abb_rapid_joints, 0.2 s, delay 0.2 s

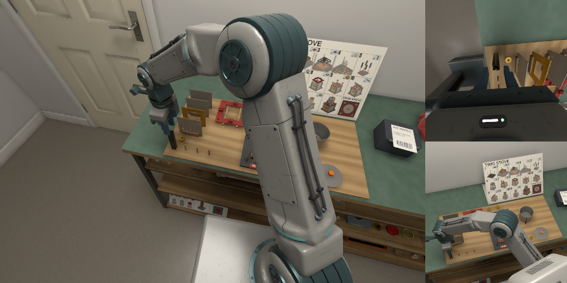R joints -34 36 20 94 -14 53 -29, 423 405 142, 0 -1 -100, 100 -4 0, 34. Torso joints 528. Camera -5 165 709, 57 11 -81, 19 -98 0
MoveAbsJ [-34.3,35.7,19.6,93.6,-14.4,53.4,-28.7], vmax, fine, tool0;
g_MoveTo 33.7;
Set_torso [527.8];

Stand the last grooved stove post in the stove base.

MoveAbsJ [-34.2,35.8,19.6,93.9,-14.4,52.9,-28.7], vmax, fine, tool0;
